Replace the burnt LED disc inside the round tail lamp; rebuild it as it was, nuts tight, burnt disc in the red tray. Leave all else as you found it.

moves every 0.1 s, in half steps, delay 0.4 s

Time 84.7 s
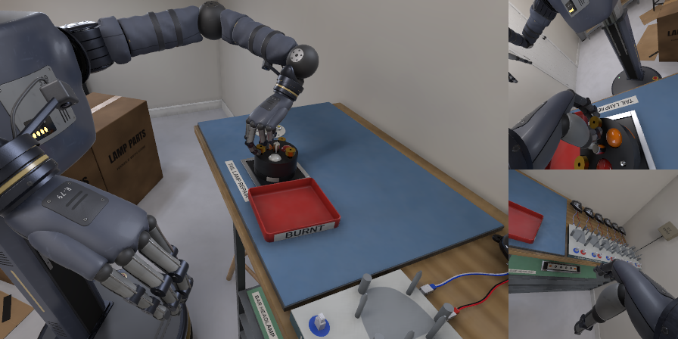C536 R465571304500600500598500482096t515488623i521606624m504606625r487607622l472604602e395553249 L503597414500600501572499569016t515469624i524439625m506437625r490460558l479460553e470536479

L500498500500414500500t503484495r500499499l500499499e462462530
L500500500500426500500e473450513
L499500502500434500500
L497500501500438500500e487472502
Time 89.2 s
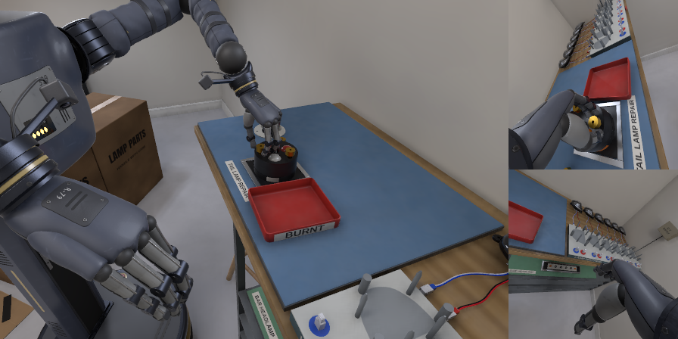C536 R465571304500600500598500482096t515488623i521606624m504606625r487607622l472604602e395553249 L503597414500600501427499569027t515474624i524432626m506431625r490460565l479461559e452524499

L499500502500586500500
L500502500500596500500
L501500498498604499500
L499500497498608499500
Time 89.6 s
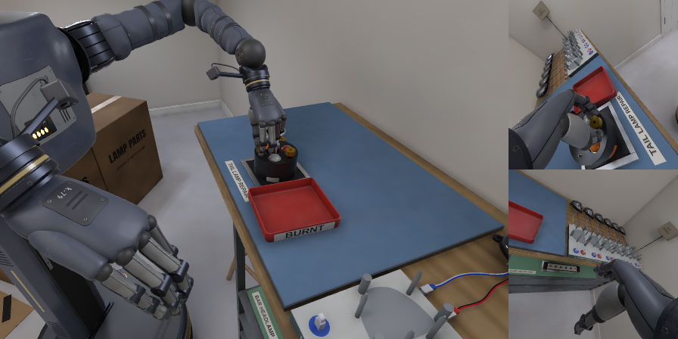C536 R465571304500600500598500482096t515488623i521606624m504606625r487607622l472604602e395554249 L503597414500600501466499594027t515474624i524432626m506432625r490460566l479461559e453533501

L501500498500610500500
L501500498501610498500e555500411
L501500498501610498500e546484411
Re500500500 L500498500503610499500
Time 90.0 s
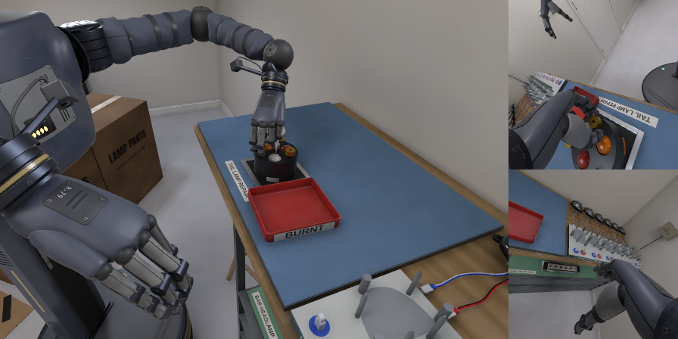C536 R465571304500600500598500482096t515488623i521606624m504606625r487607622l472604602e395553249 L503597414500600500534500594027t515474624i524432626m506432625r490460566l479461559e461542493

L500500500503610499500e531476419
L500500500501596498500e521464434
L502500501502574496500e511462454
L502498501501546498500
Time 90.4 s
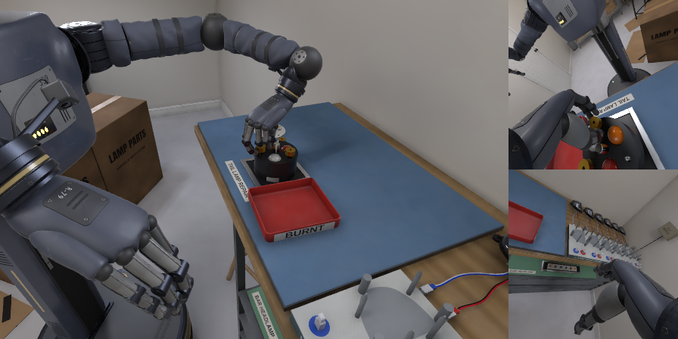C536 R465571304500600500598500482096t515488623i521606624m504606625r487607622l472604602e395554249 L503597414500600499591500541027t515474624i524432626m506432625r490460566l479461559e473543475

L499500502503520499500
hold
hold
Li500502500m500501500
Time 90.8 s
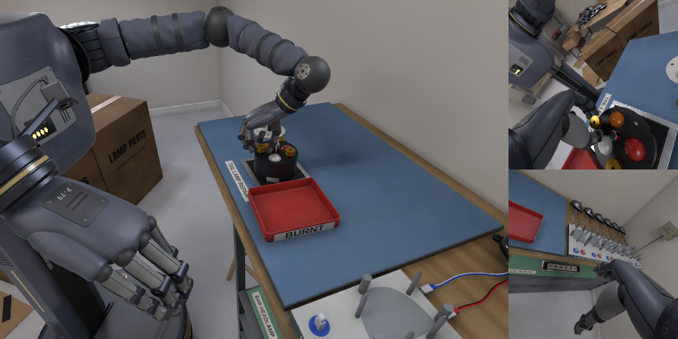C536 R465571304500600500598500482096t515488623i521606624m504606625r487607622l472604602e395553249 L503597414500600499596500473027t515474624i524432626m506432625r490460566l479461559e477536462

Lt500496500i500506500m500505500
L500500500500498500500i500506500m500505500
Lt500496500i500506500m500505500
L502500501500498500500t500501500i500502499m500505500
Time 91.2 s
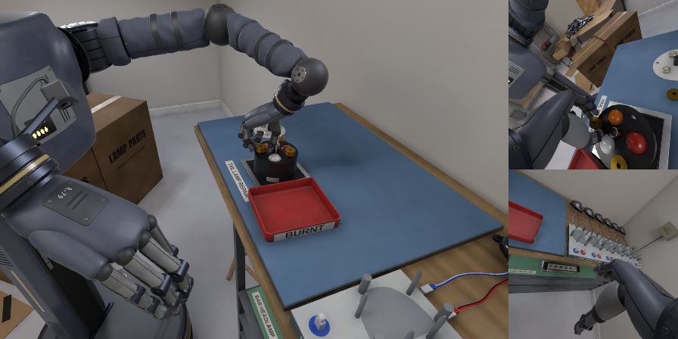C536 R465571304500600500598500482096t515488623i521606624m504606625r487607622l472604602e395553249 L503597414500600500593500464027t515474624i524432626m506432625r490460566l479461559e477536460

L502500501500498500500i500501499m500505500
L500500500500494500500t501494499i499506499m500502499
L500500500500482500500t501487497i499509498m500505497r500500497l500499498
L502500501500466500500t502482495i498511497m499508496l501500497e494496515
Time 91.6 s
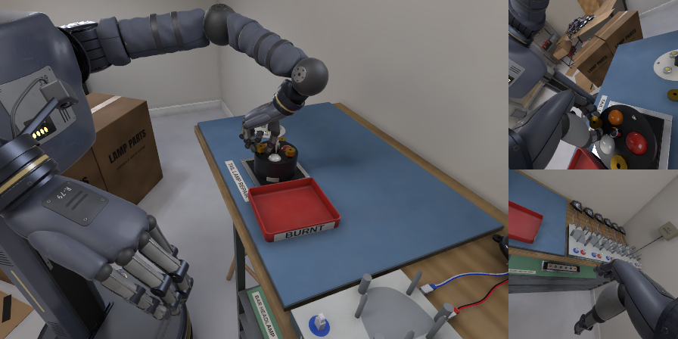C536 R465571304500600500598500482096t515488623i521606624m504606625r487607622l472604602e395553249 L503597414500600500594500465019t515471624i524437626m506437626r490460566l479461559e478536460

L502500501498436499500t502488497i499508498m500505498r500500497l501500497
L500500500498408499500t503489497r500500497l501499498
L500500500500394500500t503488497i498509497m500506497r500500497l500500498e474506572
L501500503500390500500t503489497i498508497m500505497r500500497l500500498
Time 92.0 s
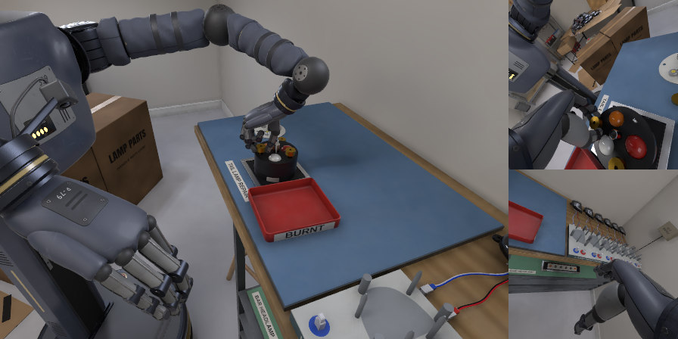C536 R465571304500600500598500482096t515488623i521606624m504606625r487607622l472604602e395553249 L503597414500600500597500474017t514471624i524439626m506439625r490460564l479461558e477536461

L501500503498390499500t503487496m499506497r500500497l500500498e454492589
L499500502498390499500t503486496i498509497l500499498
L499498502498392499500t503484495i498511496m500507497r500499498l500499498
L499498502497392501500e442486573
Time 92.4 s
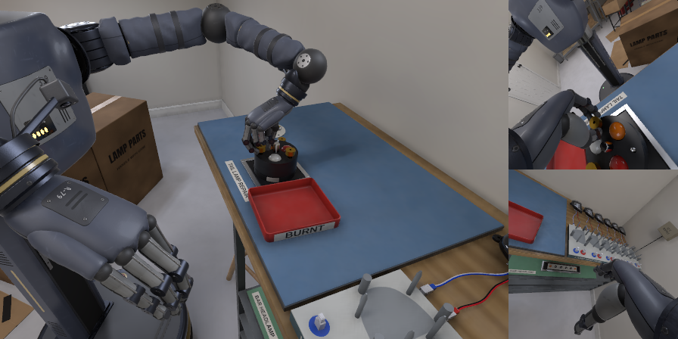C536 R465571304500600500598500482096t515488623i521606624m504606625r487607622l472604602e395553249 L503597414500600501592499540016t514470624i524439626m506439625r490460561l479460555e474537472

L499498502498398499500l500499499
L499498502500406500500r499499499l500499499
L499498502500416500500e464460526
L500500500498428499500
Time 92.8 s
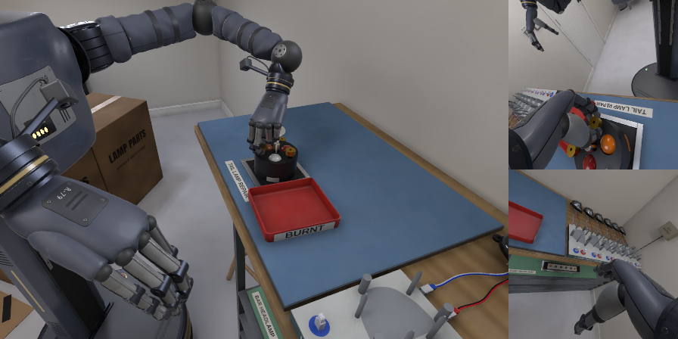C536 R465571304500600500598500482096t515488623i521606624m504606625r487607622l472604602e395553249 L503597414500600501535499594016t514470624i525439626m506439625r491460558l479460552e463536489

L498500499499436497500t504485495r500498499
L497500501500438500500e490480502
L497500501502436501500e495502504
L497500501502434501500e504526505
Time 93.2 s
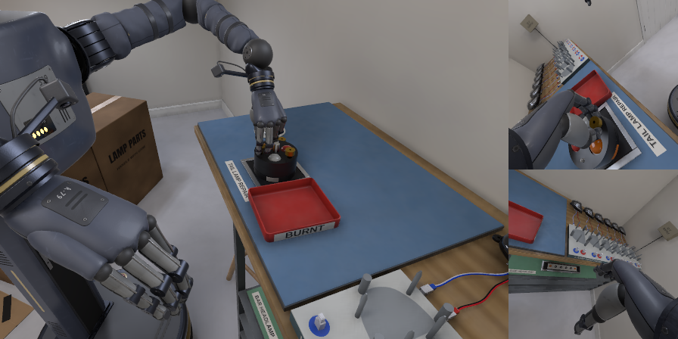C536 R465571304500600500598500482096t515488623i521606624m504606625r487607622l472604602e395553249 L503597414499600501469499595016t514469624i525439626m507438625r490459557l478458551e454530499

L498500499500434500500e512534499
L498500499500422500500e526540484
L498500499502406501500e543532469
L498500499500394500500
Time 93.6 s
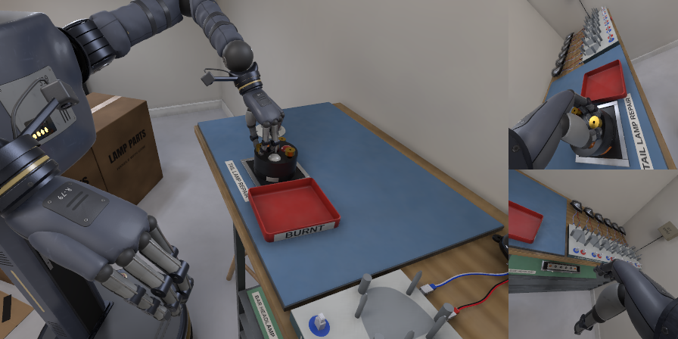C536 R465571304500600500598500482096t515488623i521606624m504606625r487607622l472604602e395553249 L503597414500600501430499571016t514470624i525439625m507438625r490457556l478458551e451525500

L498500499500392500500e564492421
L498500499502390501500e564482407
L498500499504390502500t505484495i497511496m499505498e560482398
L499500497504390502500e552486401
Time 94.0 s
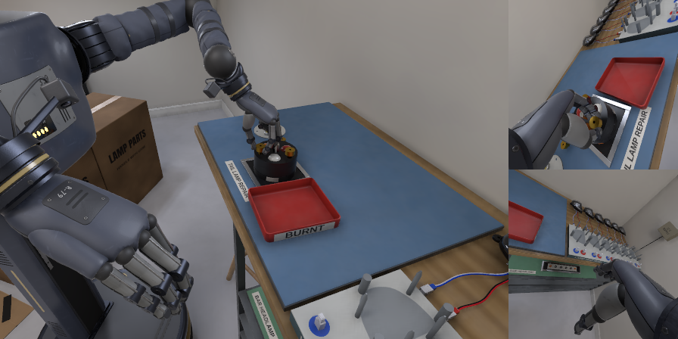C536 R465571304500600500598500482096t515488623i521606624m504606625r487607622l472604602e395553249 L503597414499600500401499517016t514470624i525439625m507439625r490457556l478458551e456533497

L499500497503390504500e537468402
L498500499501390503500e524452406
L498500499502392501500e515454415
L498500499502408501500e509468435
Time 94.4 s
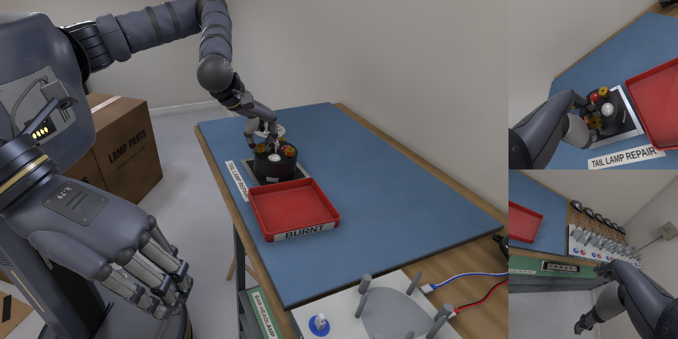C536 R465571304500600500598500482096t515488623i521606624m504606625r487607622l472604602e395553249 L503597414500600499419500441016t515470624i525439625m506439625r490457556l478458551e469530480

L498498499501430503500e505484455
L500498500501458503500
L500496500501482503500
L498496499499496502500t502484495m500505499
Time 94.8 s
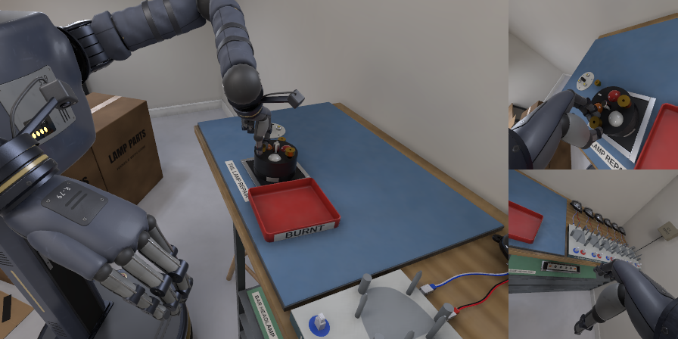C536 R465571304500600500598500482096t515488623i521606624m504606625r487607622l472604602e395553249 L503597414501600500485500401016t516470624i524439625m506439625r490457556l478458551e475522461

hold
hold
L500490500e496484495
L499478502500506500500e491470495
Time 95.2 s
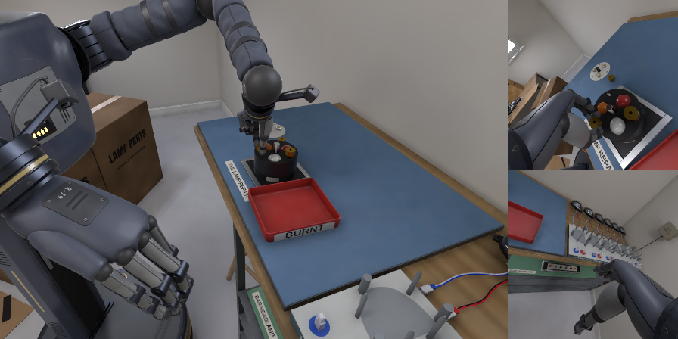C536 R465571304500600500598500482096t515488623i521606624m504606625r487607622l472604602e395553249 L503596414500600500511500401016t516470624i524439625m506439625r490457556l478458551e475520455

L492470511500532500500t500484495i497512496m500504498e481456515
L483470525500562500500e472458544
L478480538500586500500e467476577
L475492543500602500500
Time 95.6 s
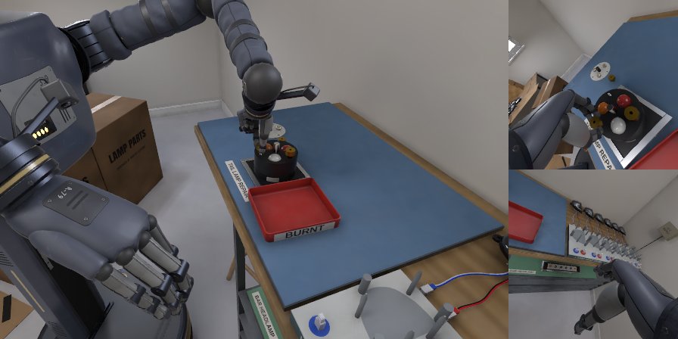C536 R465571304500600500598500482096t515488623i521606624m504606625r487607622l472604602e395553249 L503595414500600500510500401016t516470624i524439625m506440625r490457556l478458551e475519455

L474500545500608500500
L472500544500608500500
L471500543500608500500
L472500542500608500500
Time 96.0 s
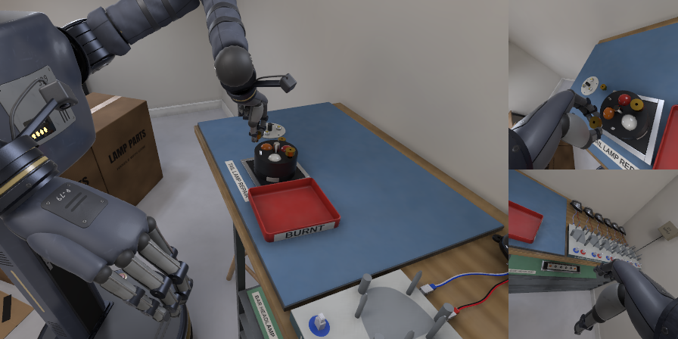C536 R465571304500600500598500482096t515488623i521606624m504606625r487607622l472604602e395553249 L500590419500600500461500408016t515470624i524439626m506439625r490457556l478458551e470512464

L475504539500600500500
L478510538501592498500
L480516535501586498500
L480526530500580500500
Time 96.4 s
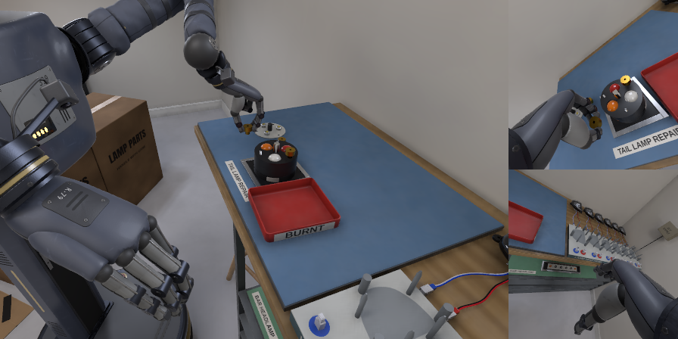C536 R465571304500600500598500482096t515488623i521606624m504606625r487607622l472604602e395553249 L494590429499600500407499464016t515470624i524439626m506439625r490457556l478458551e455515491

L483534529500576500500
L485552528500568500500
L487576525500560500500
L491580518500542500500
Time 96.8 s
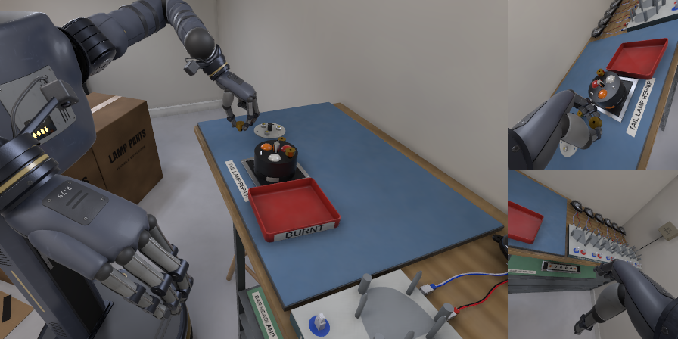C536 R465571304500600500598500482096t515488623i521606624m504606625r487607622l472604602e395553249 L489593437500600500405500530016t515470624i524439626m506439625r490457556l478458551e432533514

L495562509501520498500
L499538502
L500520500
L498510499
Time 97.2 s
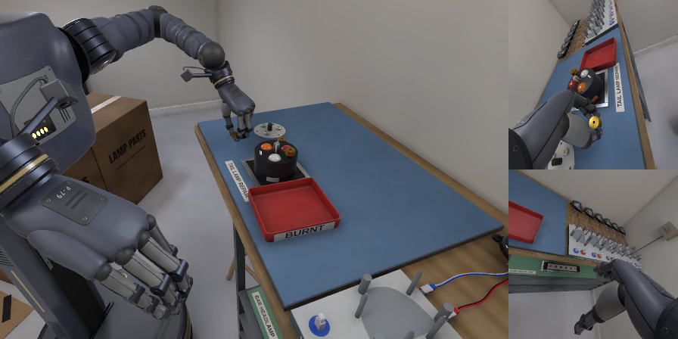C536 R465571304500600500598500482096t515488623i521606624m504606625r487607622l472604602e395553249 L486606442499600500429499570016t515470624i524439626m506439625r490457556l478458551e420544520

hold
Lt501485496m500504499
hold
hold
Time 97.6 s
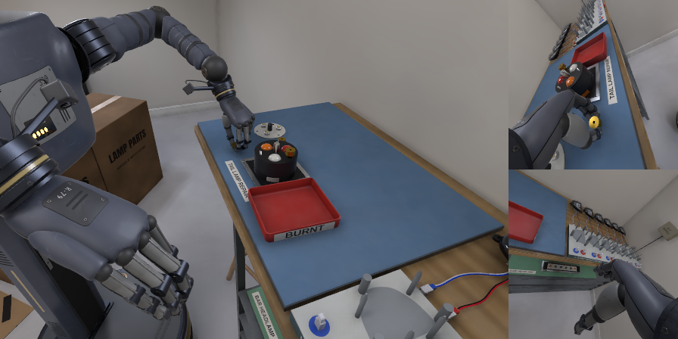C536 R465571304500600500598500482096t515488623i521606624m504606625r487607622l472604602e395553249 L486614443500600501433500574016t515470624i524439626m506439625r490457556l478458551e420545520

Lt501493498i499506498m500502499
Lt501500500i500499500m500500499
L500498500500498500500t501501500i500498500m500498500
Lt500502500i500497500m500497500
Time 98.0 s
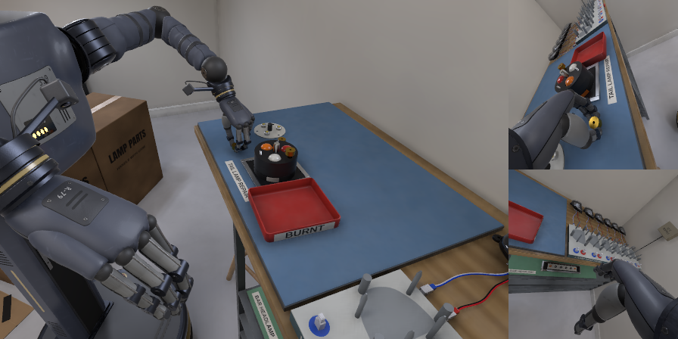C536 R465571304500600500598500482096t515488623i521606624m504606625r487607622l472604602e395553249 L486614443500600501433500574016t514470624i523439625m506439626r490457556l478458551e420545520

L500500500t500503500i500497500m500496500
Lt500505500i500494500m500494500r500501502l500501501
Lt500503500r500501504l500501503
L500498500i500497500r500503505l500501503
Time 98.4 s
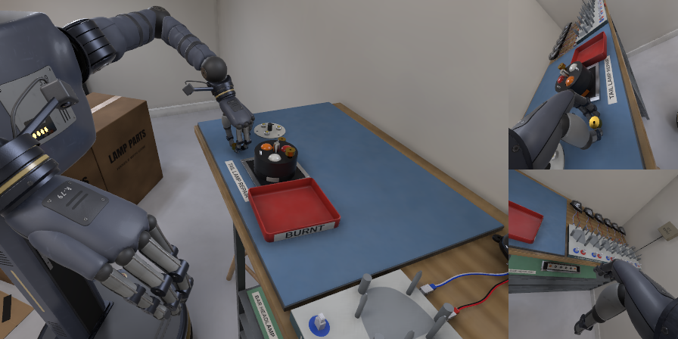C536 R465571304500600500598500482096t515488623i521606624m504606625r487607622l472604602e395553249 L486614443500600501432499573020t515472624i524436626m506437625r490457556l478458551e420545520

L500482500t501500500r500501506l501501505
L500462500500502500500r500500504l500500503
L505434496498510499500r500499503l500500503
L512412490500522500500r500500502
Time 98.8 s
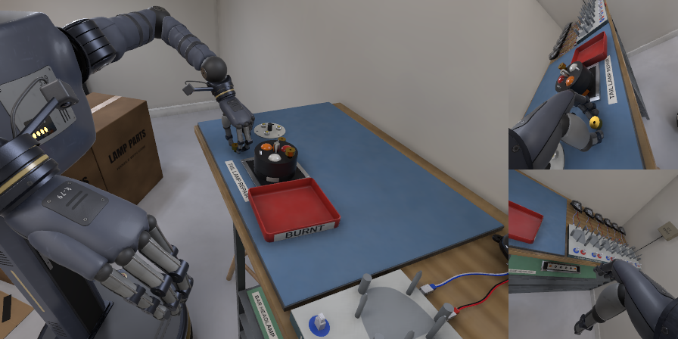C536 R465571304500600500598500482096t515488623i521606624m504606625r487607622l472604602e395553249 L486614443500600501432500573030t514476624i524431626m506431625r490458559l478459553e420545520

L526410480502550501500l500500502e547470488
L540424467502578501500r500501501e584454469
L551448454499596502500r500501501e612456450
L555468450499604502500l501501501
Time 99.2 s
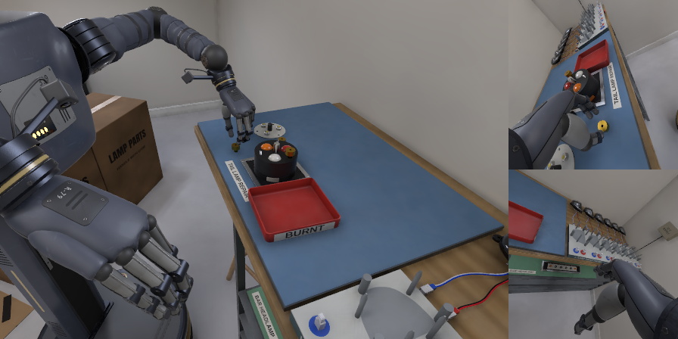C536 R465571304500600500598500482096t515488623i521606624m504606625r487607622l472604602e395553249 L486603442500600500436500577030t515476624i524430626m506431625r490459564l478460557e419545520

L554486449497608501500
L554494449498610499500
L555500450498610499500e622490374
L555500450500610500500
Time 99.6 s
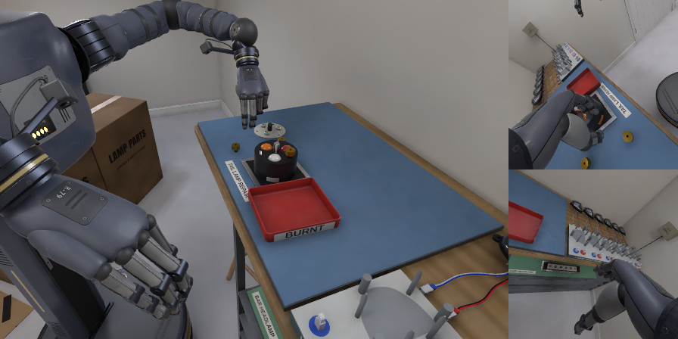C536 R465571304500600500598500482096t515488623i521606624m504606625r487607622l472604602e395553249 L495589435500600501489499599030t515476624i524430626m506431625r490460566l478460559e434537514

L556500453501608498500
L554502452501606498500e572500339
L546502459501592498500e550494352
L536502469501574498500e528498381
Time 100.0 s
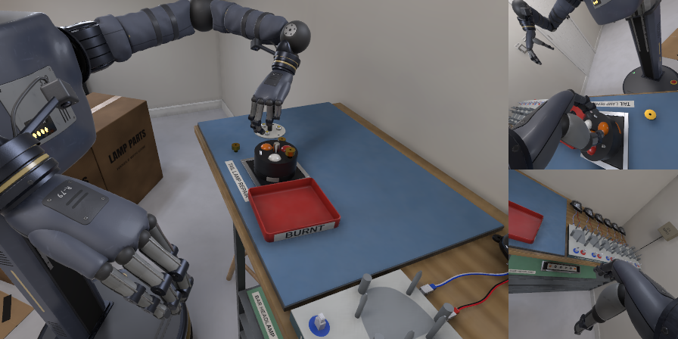C536 R465571304500600500598500482096t515488623i521606624m504606625r487607622l472604602e395553249 L507588424500600500565500576030t515476624i524430626m506431625r490460566l479461560e462534491

L530506477501564498500e517492394
L524510485501546498500e507486418
L515512492502524496500
L506514497501510498500
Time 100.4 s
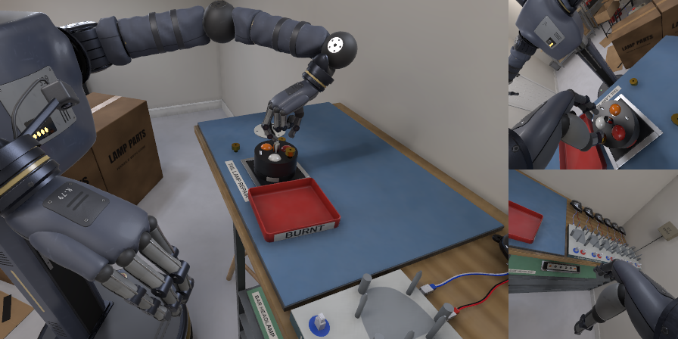C536 R465571304500600500598500482096t515488623i521606624m504606625r487607622l472604602e395553249 L517588414499600499599501515030t515476624i524430626m506431625r490460566l479461560e478534459

L502510501501504498500
L502504501
hold
hold
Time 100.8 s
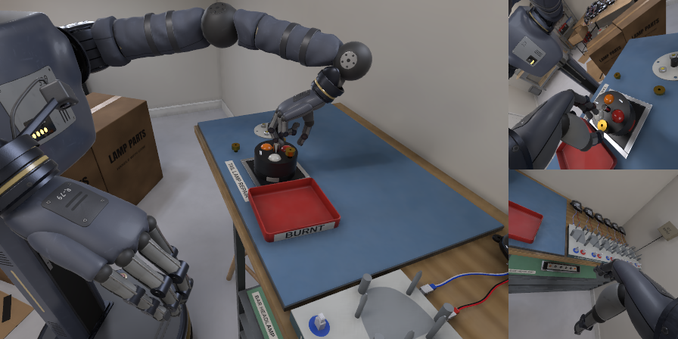C536 R465571304500600500598500482096t515488623i521606624m504606625r487607622l472604602e395553249 L521590411500600500599500486030t515476624i524430626m506431625r490460566l479461560e480533442

L500512500
L500524500
L499524502
L499518502
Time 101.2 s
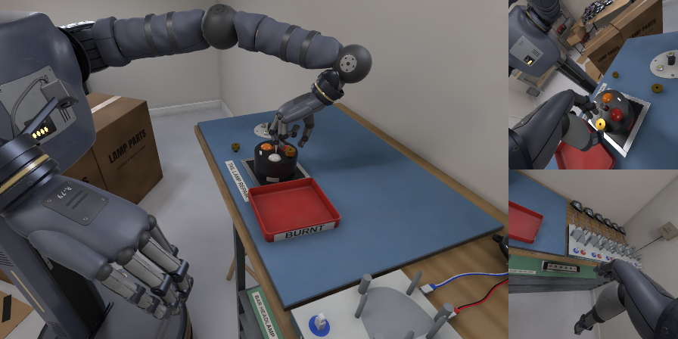C536 R465571304500600500598500482096t515488623i521606624m504606625r487607622l472604602e395553249 L522591411500600500599500485030t515476624i524430626m506431625r490460566l479461560e480533441

L500512500
L500508500
L500504500
hold
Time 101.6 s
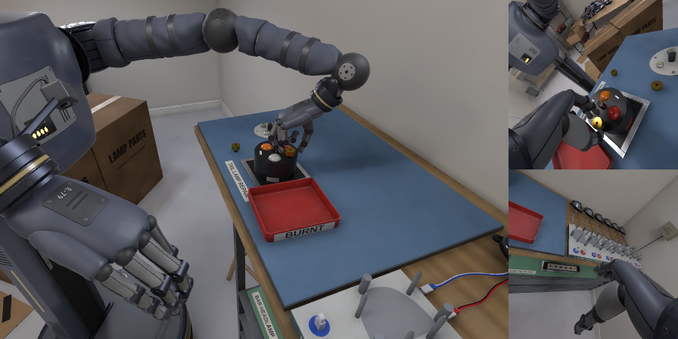C536 R465571304500600500598500482096t515488623i521606624m504606625r487607622l472604602e395553249 L522595411500600500599500485030t515476624i524430626m506431625r490460566l479461560e480535442

L500500500
hold
Lt500497501i500505500m501505500
Lt500496501i500506500
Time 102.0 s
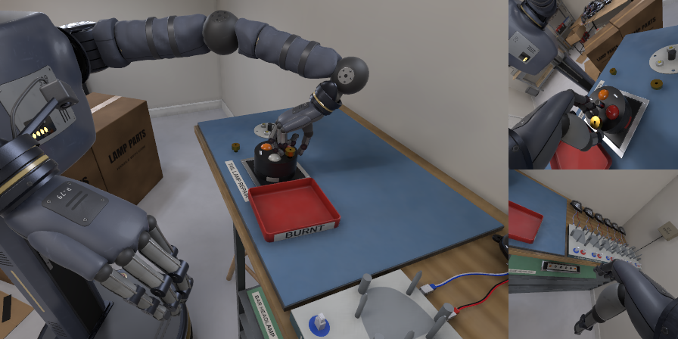C536 R465571304500600500598500482096t515488623i521606624m504606625r487607622l472604602e395553249 L522597411500600500599500485030t515476624i524430626m506431625r490460566l479461560e480537442

Lt500495500i500506500m500505500
Lt500494500i500507500m500506500
Lt500494500i500507500m500503500
Lt500498499i500503499
Lt501488496i499506497m499506497r500499499l500500499
L500500500500498500500t502479492i498510496m499510495r500500497l500500497
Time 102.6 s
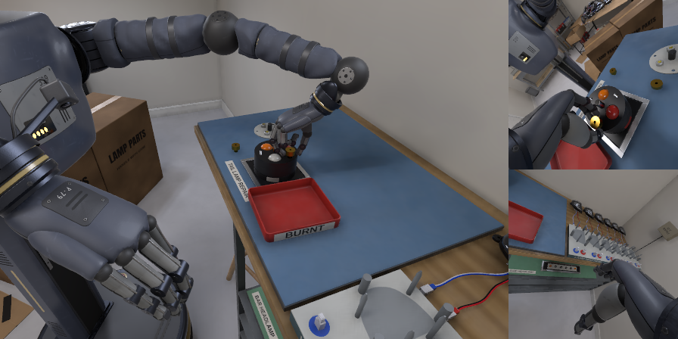C536 R465571304500600500598500482096t515488623i521606624m504606625r487607622l472604602e395553249 L522597411500600500599500485022t515472625i524436626m507435626r490460566l479461560e480537441

L500500500500494500500l501500497
L500498500500486500500i498511497m500510496r500500497
L500498500500474500500i497512496r500500497l501499498
L500498500500462500500t502480493m500510496r500500497l500500498
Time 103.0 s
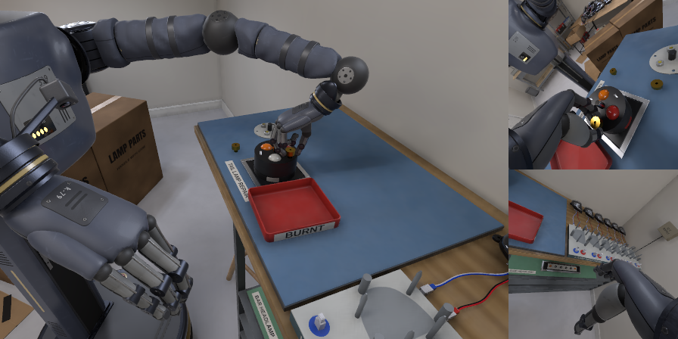C536 R465571304500600500598500482096t515488623i521606624m504606625r487607622l472604602e395553249 L522597411500600500599500485018t515470625i524438626m506437626r490460566l479461559e480537442

L499498502500450500500e498494535
L499498502500444500500t503479493m499511496r500500497l500500498
L497498501500462500500t504478492m499511495l500499498
L498498499i498513496r500499497l500499498
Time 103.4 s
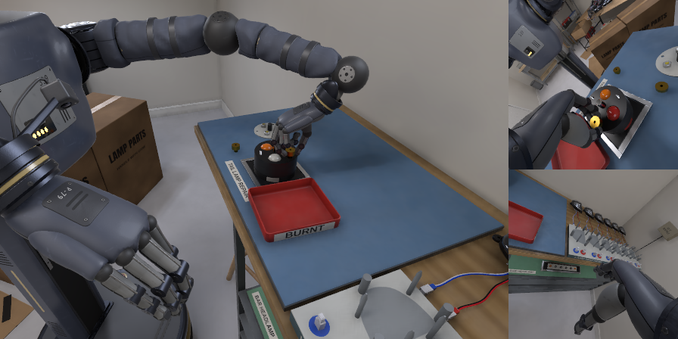C536 R465571304500600500598500482096t515488623i521606624m504606625r487607622l472604602e395553249 L522597411500600500600500496015t515469624i525439626m506438625r490460562l479461556e480537443

L501498498498498499500t504477492m500511495l500499498
Li498513495
Lt504476491m500511495r499499499l500499499
L498498499500488500500t504479493i497512496m500510496
